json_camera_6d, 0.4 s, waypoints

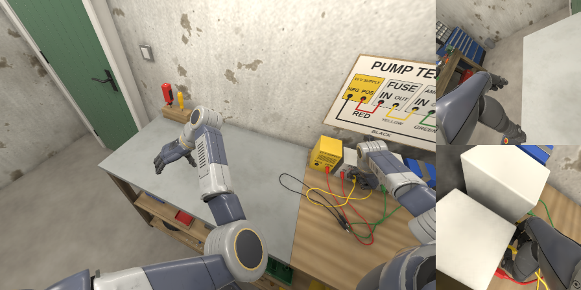R 597 156 762, -16 47 87, 90 44 -8, 0, tips 17 36 106, 18 57 108, 7 45 63, -10 43 56, -22 42 51. L -144 72 615, 1 69 72, 100 -3 2, 96, tips 15 12 123, 21 -106 124, 4 -106 125, -13 -107 122, -28 -104 102. Base. Camera 687, 0 -70 -72
{"right": {"position": [0.597, 0.156, 0.762], "rotation": [0.416, -0.766, 0.489, 0.896, 0.438, -0.075], "gripper": 0.000, "thumb": [0.017, 0.036, 0.106], "index": [0.018, 0.057, 0.108], "middle": [0.007, 0.045, 0.063], "ring": [-0.010, 0.043, 0.056], "little": [-0.022, 0.042, 0.051]}, "left": {"position": [-0.144, 0.072, 0.615], "rotation": [-0.034, -0.719, 0.694, 0.999, -0.029, 0.019], "gripper": 0.096, "thumb": [0.015, 0.012, 0.123], "index": [0.021, -0.106, 0.124], "middle": [0.004, -0.106, 0.125], "ring": [-0.013, -0.107, 0.122], "little": [-0.028, -0.104, 0.102]}, "base": [0.000, 0.000, 0.000]}

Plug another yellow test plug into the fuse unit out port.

{"right": {"position": [0.596, 0.156, 0.762], "rotation": [0.405, -0.772, 0.490, 0.901, 0.430, -0.067], "gripper": 0.008, "thumb": [0.017, 0.030, 0.107], "index": [0.017, 0.064, 0.108], "middle": [0.007, 0.045, 0.064], "ring": [-0.010, 0.043, 0.057], "little": [-0.022, 0.042, 0.050]}, "left": {"position": [-0.144, 0.071, 0.617], "rotation": [-0.034, -0.718, 0.695, 0.999, -0.029, 0.019], "gripper": 0.096, "thumb": [0.015, 0.012, 0.123], "index": [0.021, -0.106, 0.124], "middle": [0.004, -0.106, 0.125], "ring": [-0.013, -0.107, 0.122], "little": [-0.028, -0.104, 0.102]}, "base": [0.000, 0.000, 0.001]}
